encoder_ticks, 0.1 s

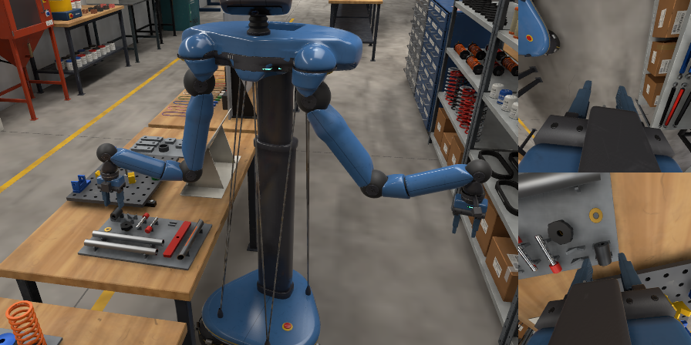R joints 54 5 112 0 -114 -66, 301 -522 87, 3 -4 -100, 21 -98 5, 49. L joints 95 32 83 0 -114 85, 37 745 147, 0 1 -100, 0 100 1, 47. Torso joints 694. Base. Camera 1394 636 1028, -79 -37 -48, -42 91 -2
2664,2100,3327,2047,752,1295,49,3124,2414,2990,2047,749,3017,47,694,0,0,2048

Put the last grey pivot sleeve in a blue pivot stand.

2664,2100,3320,2047,752,1295,49,3124,2415,2989,2047,749,3017,47,694,0,0,2048
